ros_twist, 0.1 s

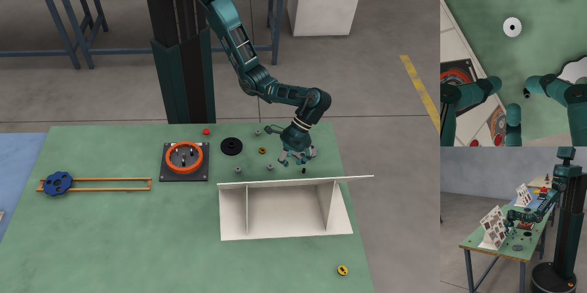R 538 -80 887, 0 0 -100, 7 100 0, 32, tips 0 -24 153, 21 12 152, -21 12 153. Base. Camera 924 -741 1859, -48 42 -77, 69 72 -4

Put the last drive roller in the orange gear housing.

twist: {linear: {x: 0.098, y: 0.126, z: -0.063}, angular: {x: -0.02, y: 0.03, z: -0.04}}
gripper: {position: 0.032}
thumb: {thumb_x: 0.000, thumb_y: 0.000, thumb_z: 0.000}
index: {index_x: 0.000, index_y: 0.000, index_z: 0.000}
middle: {middle_x: 0.000, middle_y: 0.000, middle_z: 0.000}
cmd_vel: {linear: {x: 0.000, y: 0.000}, angular: {z: 0.00}}
